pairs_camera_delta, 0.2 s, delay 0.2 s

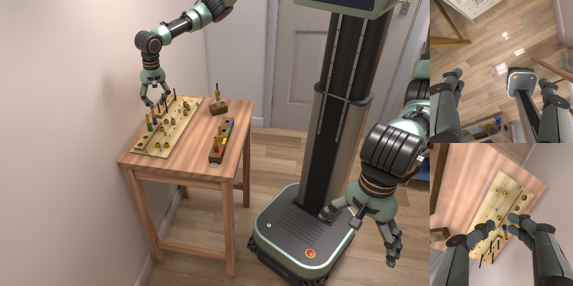R -224 -155 1215, 0 77 63, -96 18 -22, 21, tips 0 -20 145, 12 19 147, -12 19 147. L 290 188 651, 6 76 65, -72 -42 56, 126, tips 0 75 145, 12 -74 147, -12 -74 147. Base. Camera 850, -6 -76 -65

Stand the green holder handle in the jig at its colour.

R: position x=-50 y=+11 z=+67 rotation rx=+0.0 ry=+4.1 rz=+4.4 grip=-1 thumb thumb_x=+0 thumb_y=+1 thumb_z=+0 index index_x=+0 index_y=+0 index_z=+0 middle middle_x=+0 middle_y=+0 middle_z=+0 | L: position x=+0 y=+0 z=+0 | base forward=+0 left=+0 turn_left=+0.0
